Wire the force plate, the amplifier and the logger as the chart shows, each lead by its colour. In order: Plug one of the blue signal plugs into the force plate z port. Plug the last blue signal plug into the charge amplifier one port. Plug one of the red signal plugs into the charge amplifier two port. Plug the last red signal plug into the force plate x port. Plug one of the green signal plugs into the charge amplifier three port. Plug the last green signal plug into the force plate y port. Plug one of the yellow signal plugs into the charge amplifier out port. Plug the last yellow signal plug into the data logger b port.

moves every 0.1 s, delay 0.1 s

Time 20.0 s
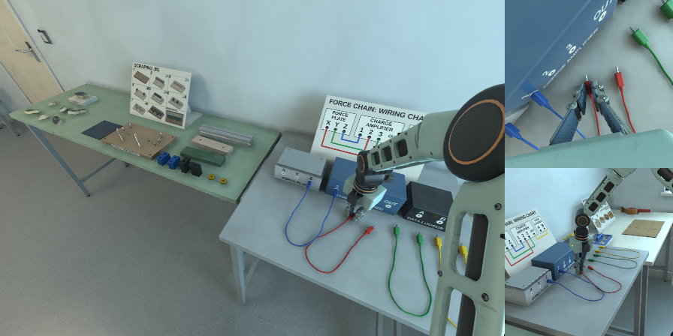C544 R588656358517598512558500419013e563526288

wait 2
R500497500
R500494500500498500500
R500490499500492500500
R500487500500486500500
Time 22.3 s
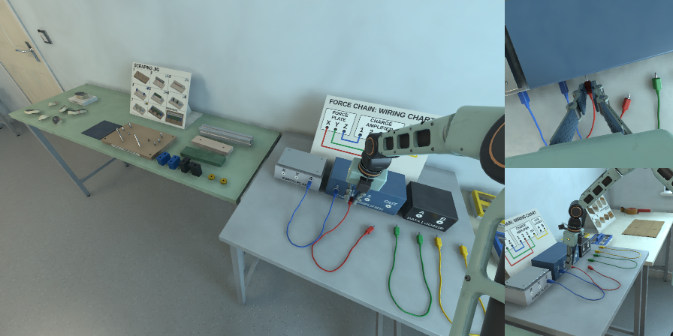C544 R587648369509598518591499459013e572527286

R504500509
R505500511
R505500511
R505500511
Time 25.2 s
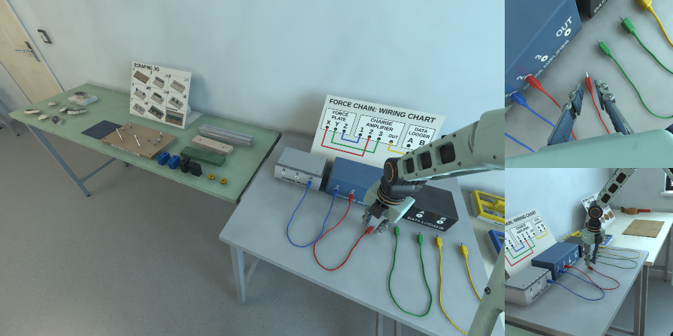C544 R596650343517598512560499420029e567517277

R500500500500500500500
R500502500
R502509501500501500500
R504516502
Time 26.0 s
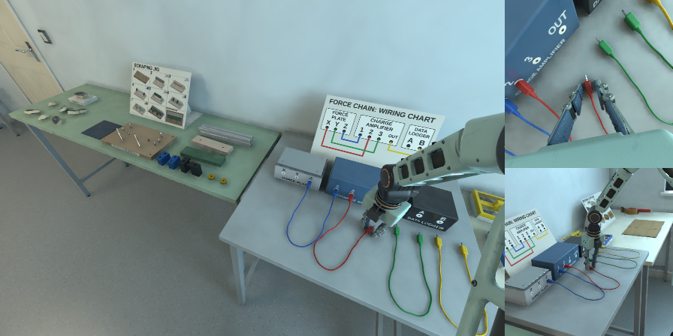C544 R598656344517598511559499419029e568521281

R500500500500500500471
hold
R500500500
hold
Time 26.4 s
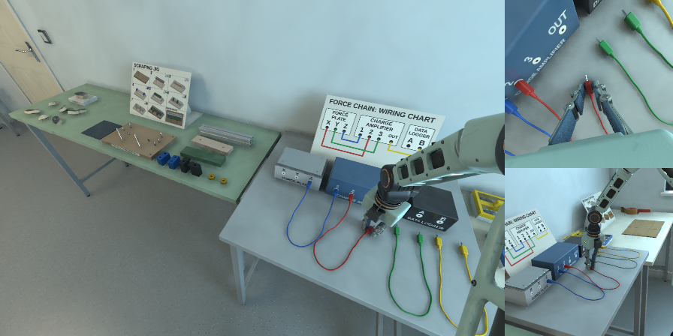C544 R598656344517598511559499419016e568521281

hold
hold
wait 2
R500493499
R498484498
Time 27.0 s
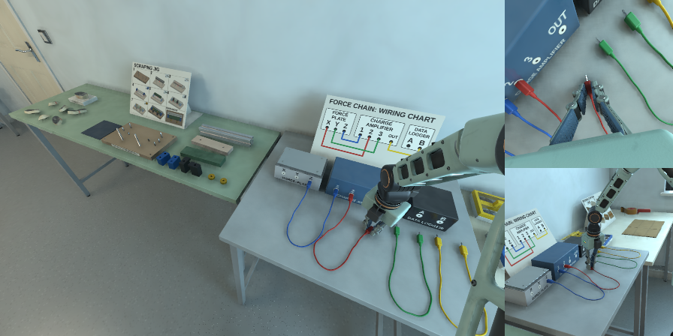C544 R598656344517598511559499419013e568521281

R494472498
R488463500500498500500
R475464506500495501500
R463470513499493501500
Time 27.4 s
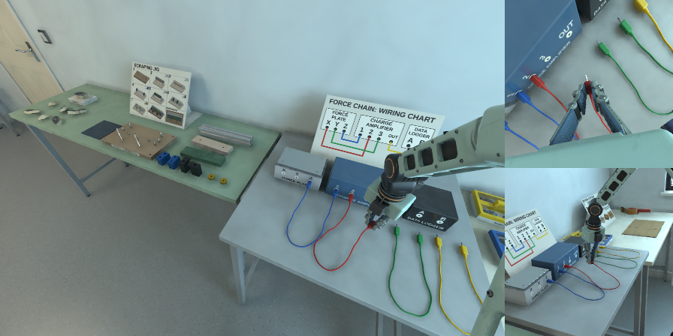C544 R595645344517598512560500420013e565515274

R455479518499492500500
R453486520500492500500
R453493521500492500500
R452497522500492500500
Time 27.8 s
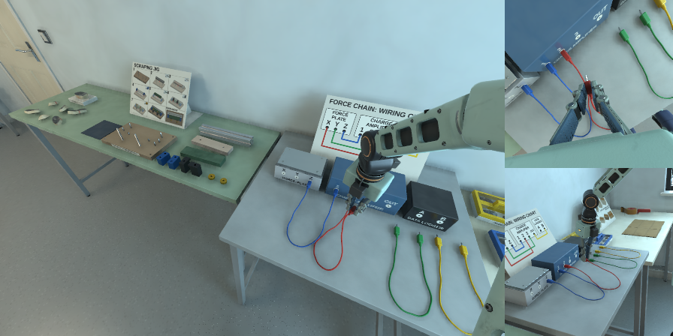C544 R576634350515598514569499427013e557511272

R451499523500492500500
R451500522501492501500
R451501522501492501500
R452503522501492501500
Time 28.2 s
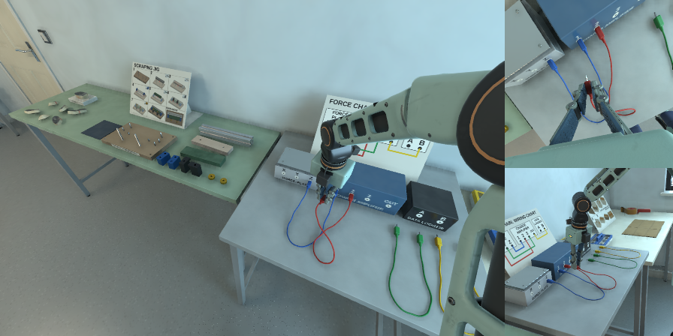C544 R555633360513598515577499436013e551514277

R452506522500492500500
R453509523500492500500e487517521
R454514525501492500500
R459517527501492501500
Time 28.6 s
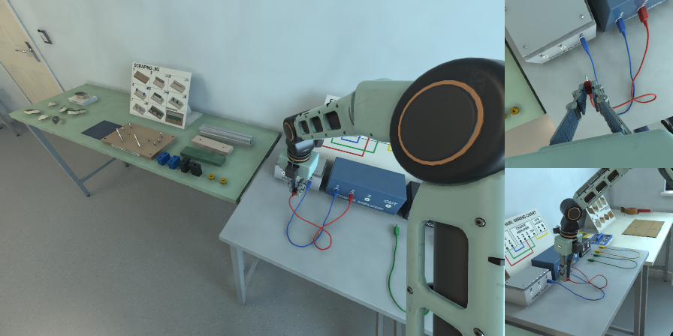C543 R534636370512598516584499446013e544520286

R476519534501492501500
R494520539501492501500
R506518537501494501500
R512512531
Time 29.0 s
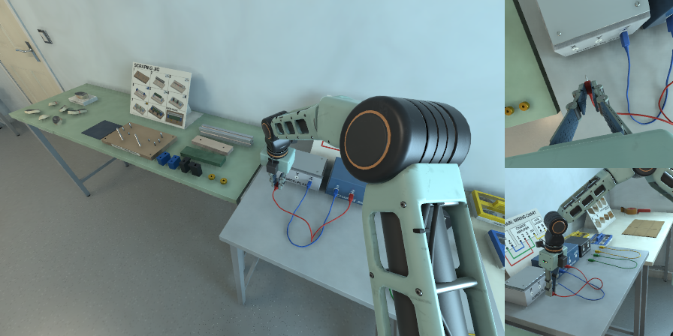C543 R522644384509598517590499456013e540534298

R511505521501499500500
R508502513
R504500506
hold
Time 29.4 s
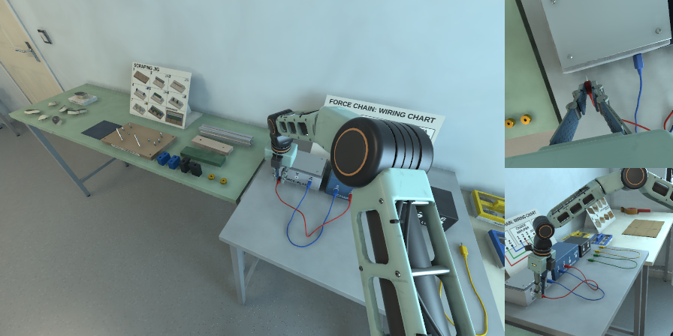C544 R525648394508598518591500459013e541543304

hold
hold
R502500502
R503500505500500499500
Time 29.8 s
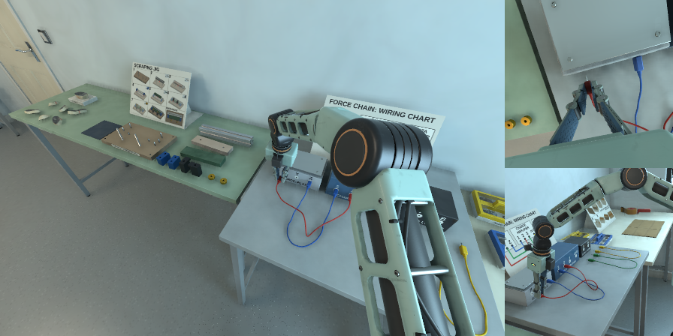C544 R526648395508598518591500459013e541543304

R503501506
R503501507
R504500508
R504500509
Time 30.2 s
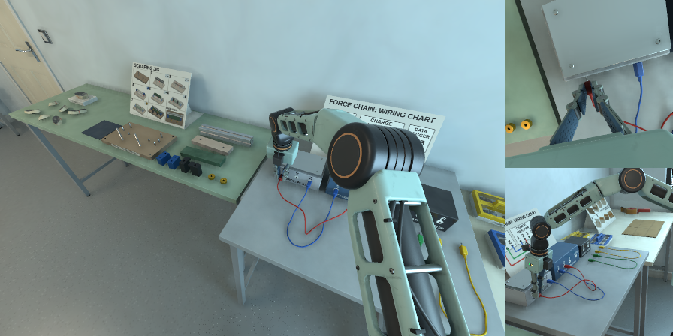C543 R527648397509598518591499459013e541546305

R505500510
R505500511
R505500511
R504500509
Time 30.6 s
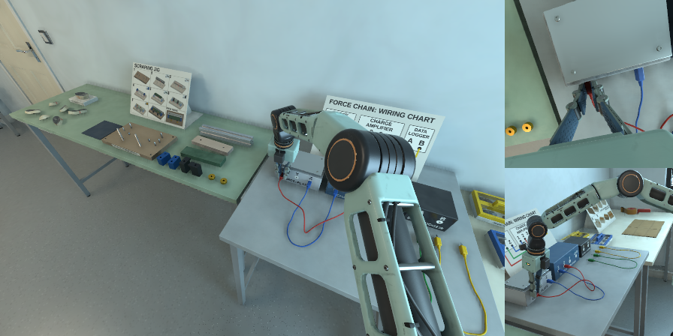C543 R529648400509598517591499459013e542549308

R501500503
R499500498
hold
R499499498
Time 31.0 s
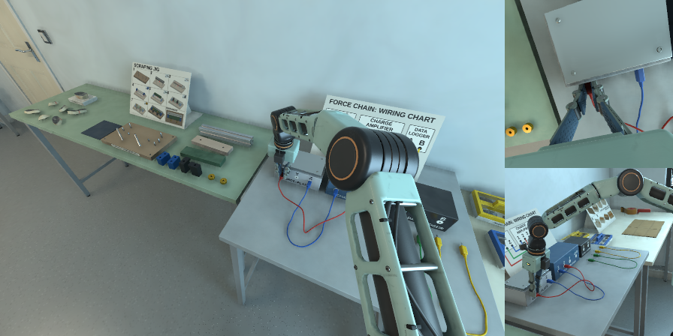C544 R528648399509598519591499459013e541548306

hold
hold
R499499498500500500516
hold
hold
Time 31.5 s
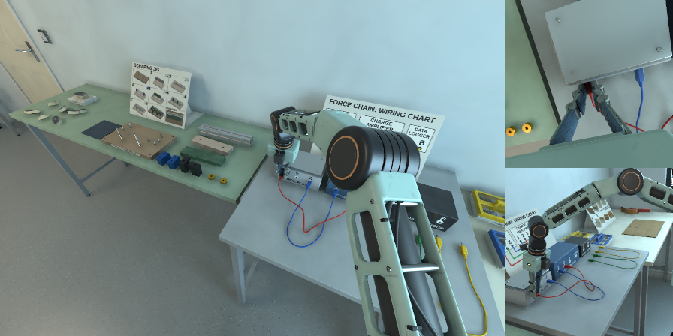C544 R528648399509598519591499459019e541547306

hold
hold
hold
R499493497
R501487492
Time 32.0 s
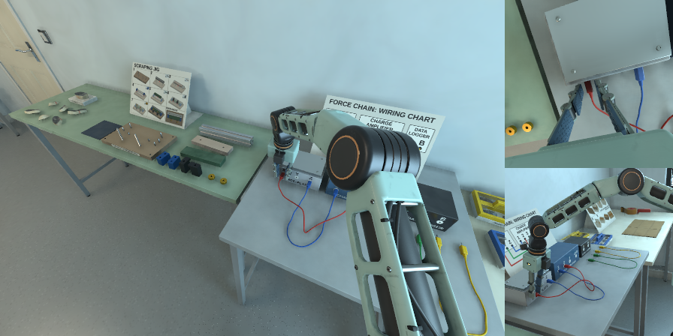C543 R528648399509598519591499459029e541547306

R515486483
R531490475
R540494473
R542498473
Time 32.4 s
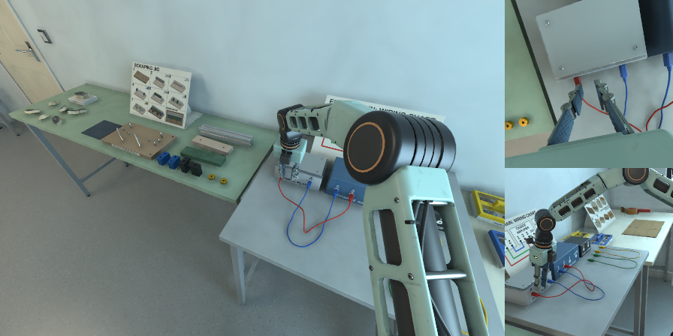C544 R535643392509598519591499459029e546537301

R543500473
R544500473499501500500
R543500473e524486482
R543501474
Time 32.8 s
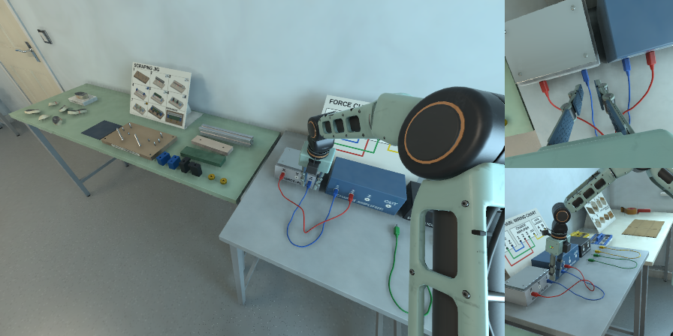C543 R554642380509598519591500459029e556528292

R543500474
R543500474
R543500473
R544500472
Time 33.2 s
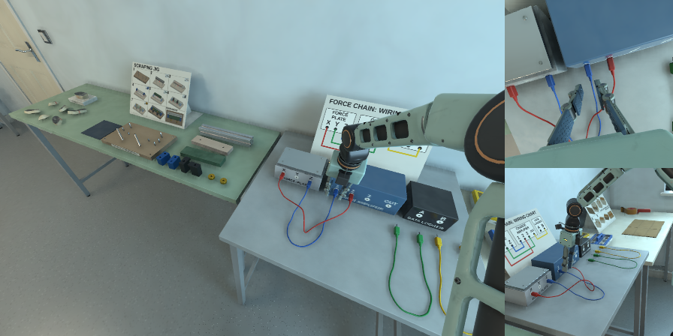C543 R573642369509598519591500459029e566522284

R543500473
R543501473
R543500474
R543500474500501499500
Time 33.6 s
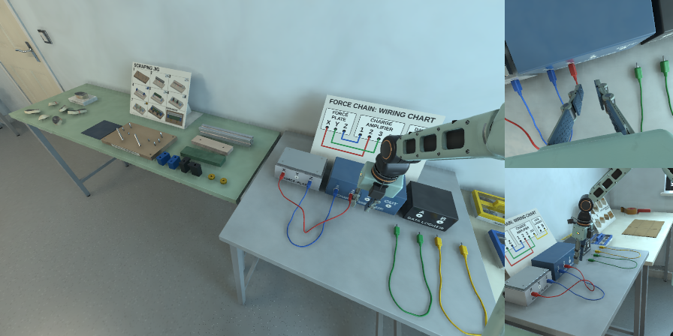C544 R593642357509598519591500459029e574519275

R544501473
R543502474
R537509480
R529516486
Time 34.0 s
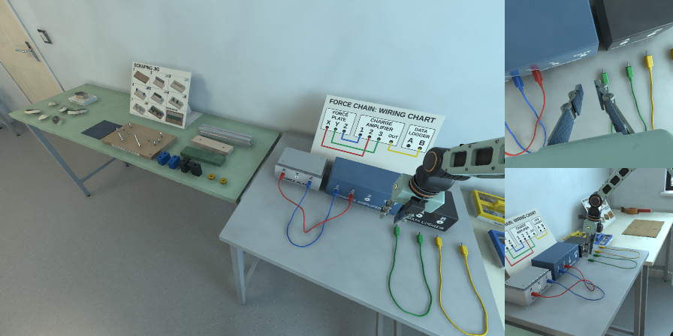C543 R612642345509598519591500458029e582518268

R516517494
R506514499
R500508502
hold
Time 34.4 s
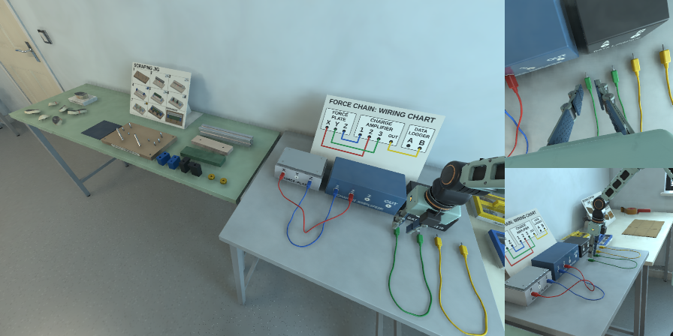C543 R620649342509598519591500458029e588522268

hold
hold
R501509501500501501500
R501517502
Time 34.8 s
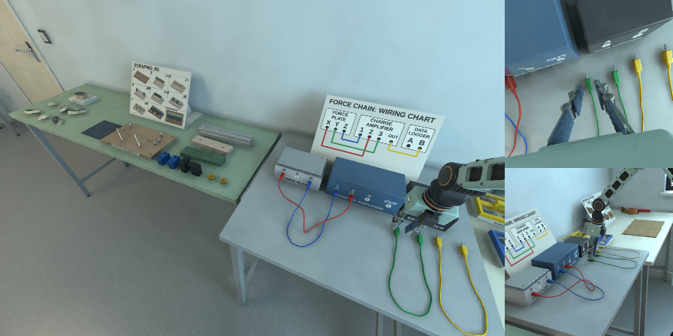C543 R620650342509598519591499458029e588522269

R501516502e508509506
R501509501
R501504500
hold
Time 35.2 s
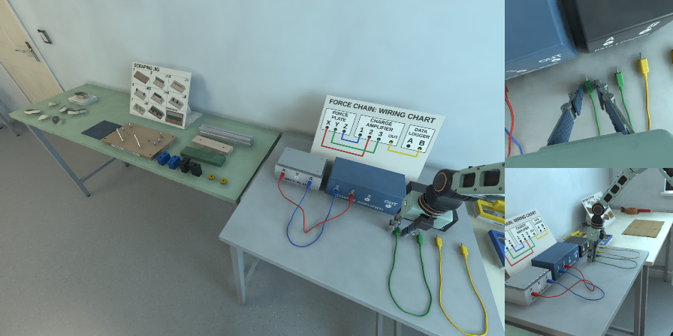C543 R620656343509598518590500457029e591526271

hold
R500500500500500500471
hold
hold
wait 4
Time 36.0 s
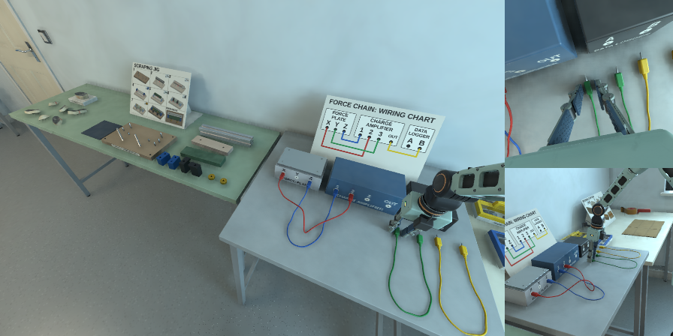C544 R620656343509598518590500457028e591526272

hold
hold
hold
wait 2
R500493500
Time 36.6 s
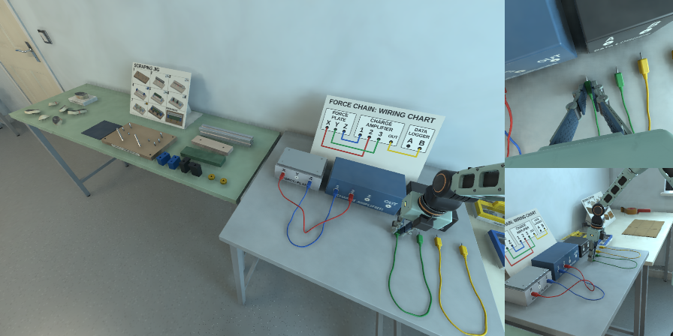C544 R620656343509598518590500457013e591526272

R497485502
R486481509
R473482517
R463488525499499500500
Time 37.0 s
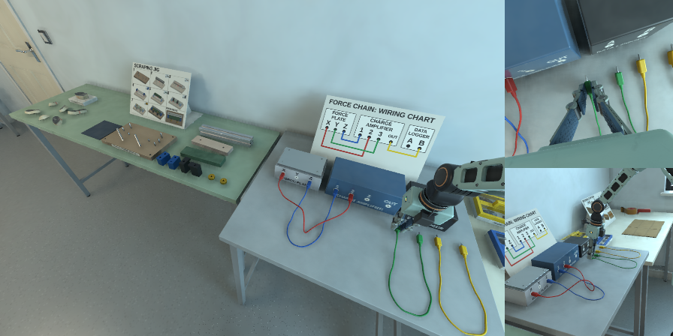C543 R618651345508598519590500457013e588523271

R459496528
R464500527500499500500
R473500524
R487500518
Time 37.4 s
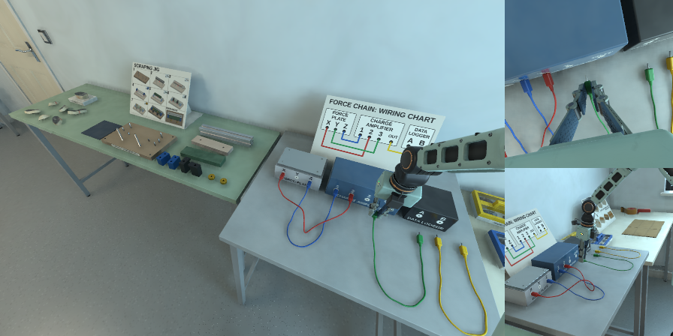C544 R602648356509598518591500458013e580523277

R499500512
R502500506
R501500502501499500500
hold
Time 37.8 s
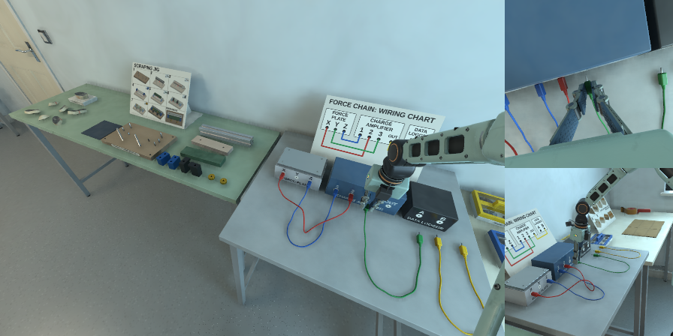C544 R598648361508598518591500458013e578525281

R500500500500500500500
R500500500
R502500502
R503499504
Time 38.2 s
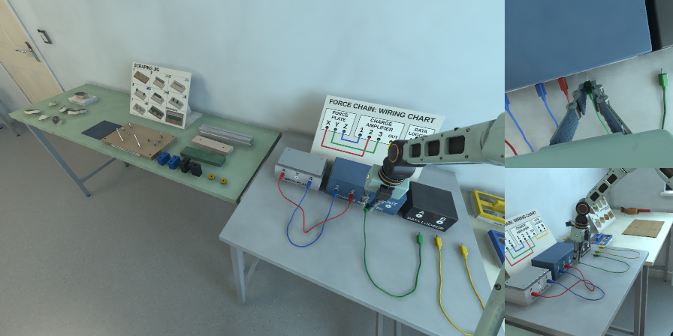C544 R599648362508598518591500459013e578525281

R503500506
R503500506
R503500508
R504500509
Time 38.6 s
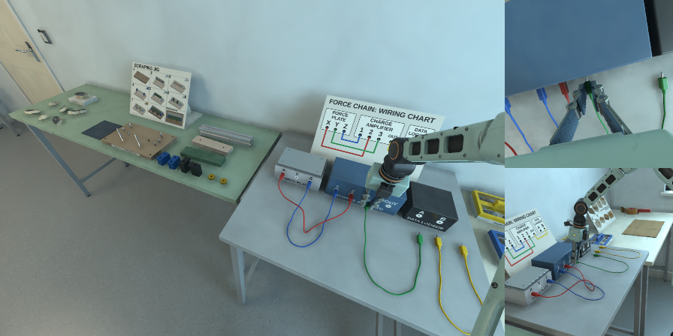C544 R600648364508598518591500459013e579527282

R505499511
R505499511
R505500511
hold
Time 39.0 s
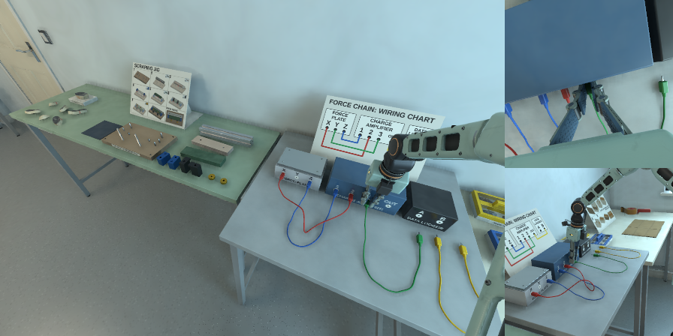C543 R601648367508598517591500459013e580529284

R501500503
R499500498
R499499497
R499499498
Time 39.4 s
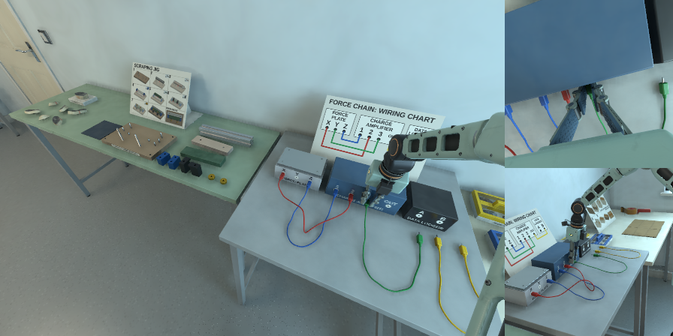C544 R601648366508598518591500459013e580528283

R499499498
hold
R499499498500500500516
hold
hold
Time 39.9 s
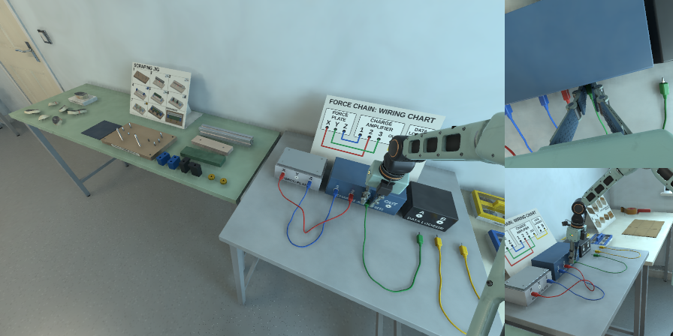C544 R601648366509598519591500459014e580528283

hold
hold
hold
R499493496
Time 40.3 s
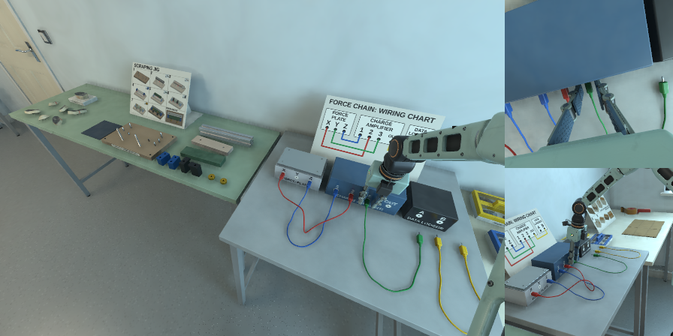C544 R601648366509598519591500459029e580528283

R501486491
R514488479
R529495469
R537501465
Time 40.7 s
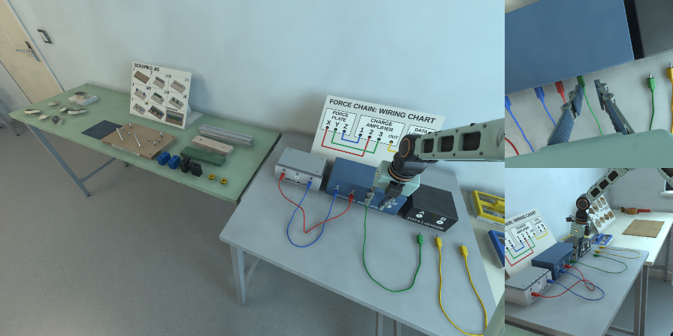C544 R605644359509598519591500459029e580524278

R540503465
R540505466499501500500e522500479
R540505467
R537506468
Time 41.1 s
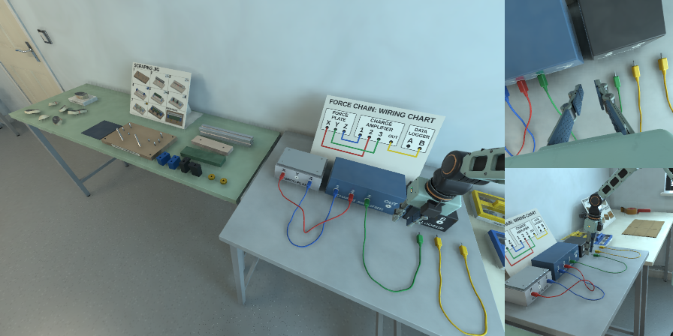C543 R623645344509598518591500458029e588522268

R533508472
R522510483
R510511495
R503507500
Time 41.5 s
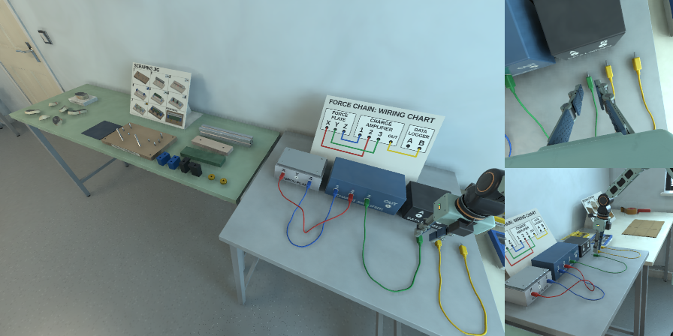C543 R634649335508598518591500458029e596524262

hold
hold
hold
R500509502
R501516503
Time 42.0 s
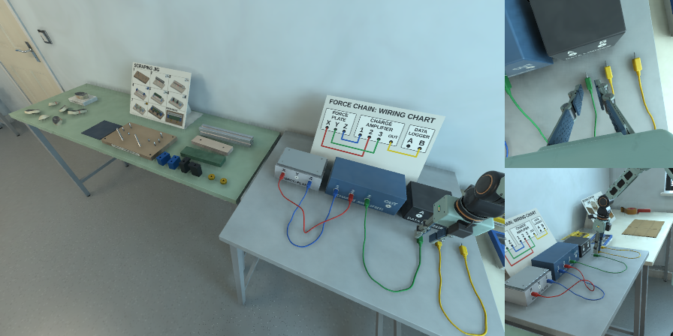C544 R635650335509598518591500458029e596524263

R501516503
R501510501
hold
hold
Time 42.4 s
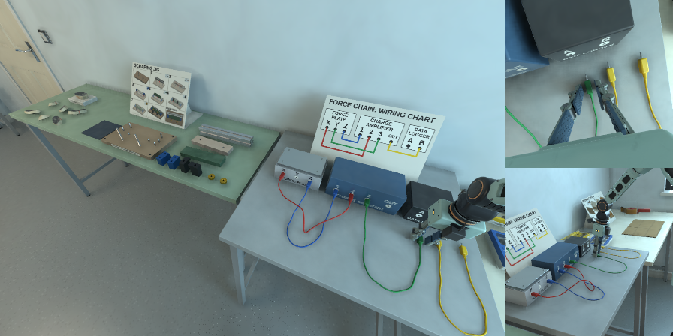C544 R635656336509598518591500458029e598528266

R500500500500500500471
hold
hold
hold
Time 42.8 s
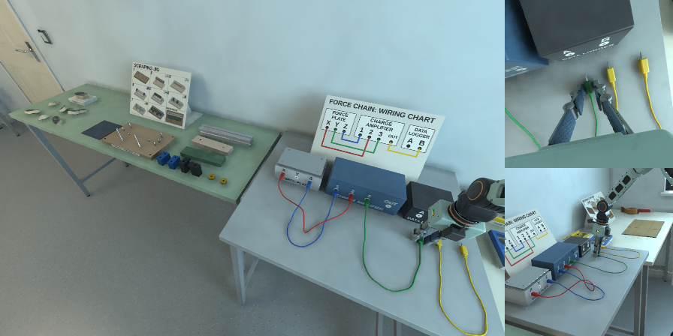C544 R635656336509598518591500458017e598528266

hold
hold
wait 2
R499493499
R498484498
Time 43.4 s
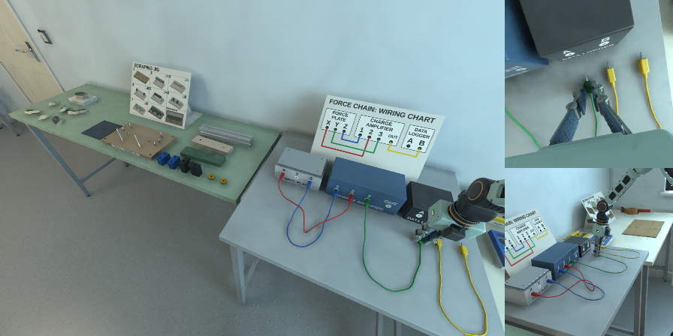C544 R635656336509598518591500458013e598528266

R493472497
R485464497
R471465499
R457473502
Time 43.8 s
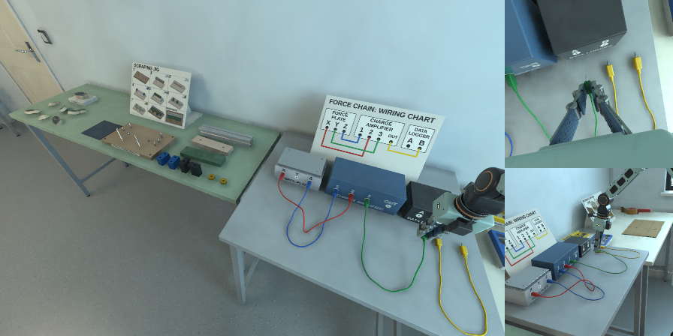C544 R632645335509598519591500458013e593521261

R450481505
R449486508499499501500
R449490512
R450493516
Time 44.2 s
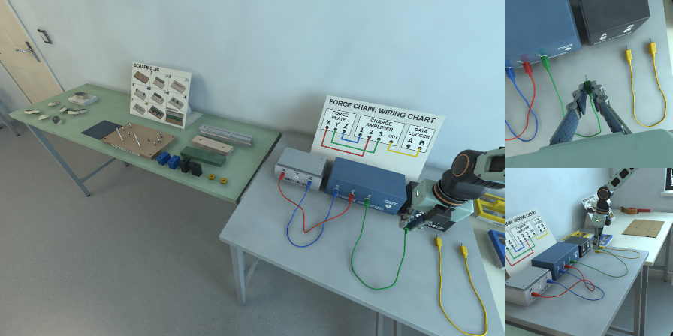C543 R612635336509598518591500458013e580512259

R450497520
R451500522
R450501523
R451500523
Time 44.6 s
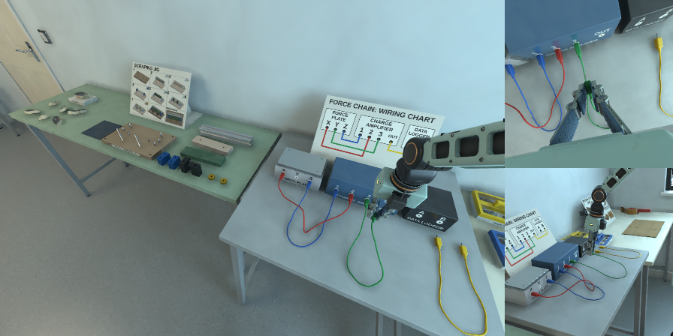C543 R589634344509598518591500459013e570510264

R452500523
R451500523501500501500e486506516
R451502523e486507517
R451505522e484509520
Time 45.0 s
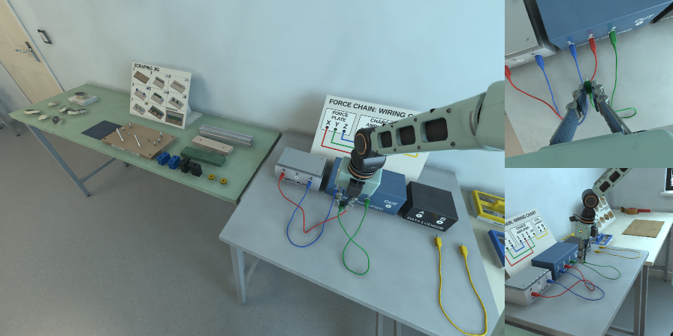C544 R568634354508598518591500459013e563512271

R451508523
R452510523
R454512524
R458514527
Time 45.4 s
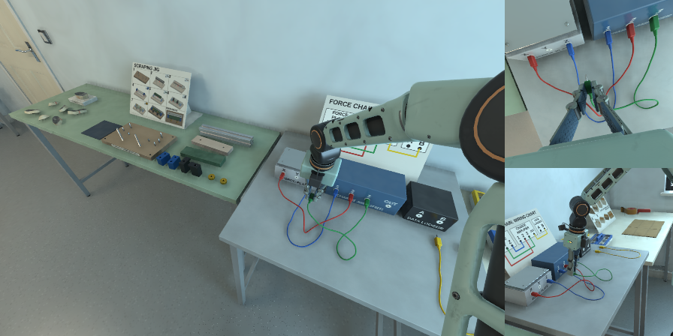C544 R546637364508598518591500459013e554517281

R474518534
R492519540
R505517538501499501500
R511512530
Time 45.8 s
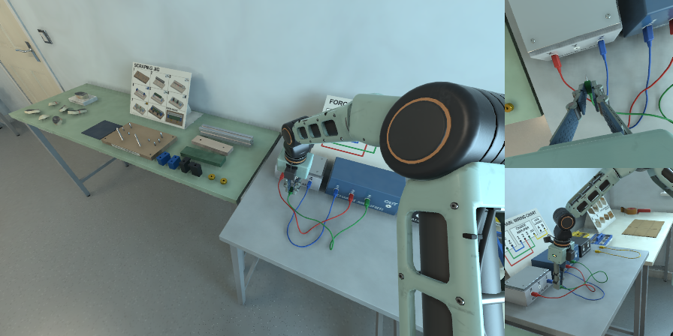C544 R534644379509598517591499458013e548529294

R511506520
R508502513
hold
hold
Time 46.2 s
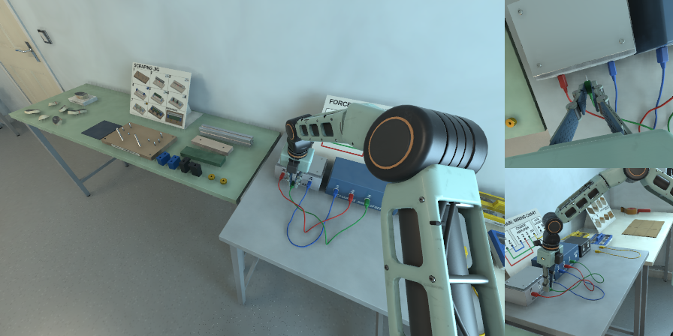C544 R538648388508598518591500459013e550537300

R500499500
hold
hold
R502500502500500499500
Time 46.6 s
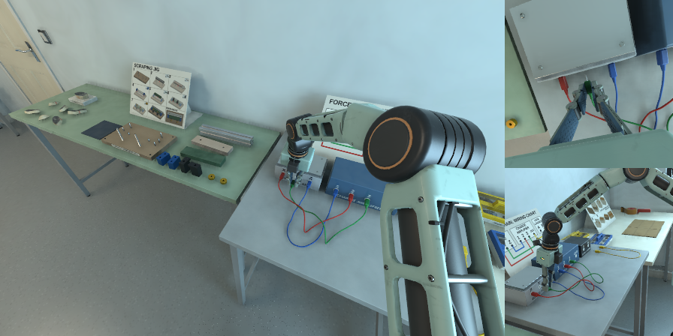C544 R538648389508598519591500459013e550537300

R504500505
R504500506
R504500506
R504500507
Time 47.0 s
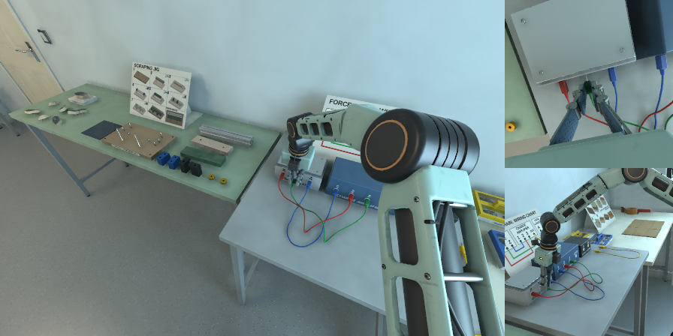C544 R539648391509598518591500459013e550539301

R505500509
R505499511
R505499511
R505500511
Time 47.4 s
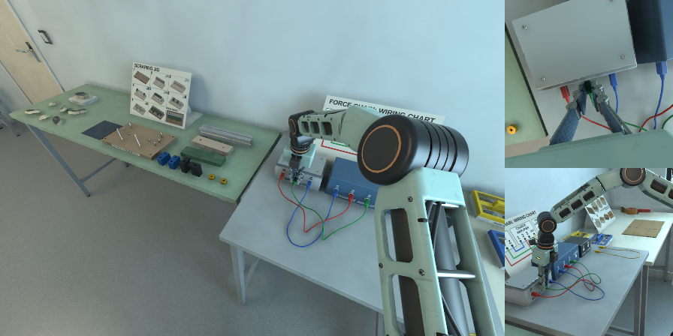C543 R541648394508598517591499459013e551542303

R504500509
R501499504502500499500
R499499499
R499499498
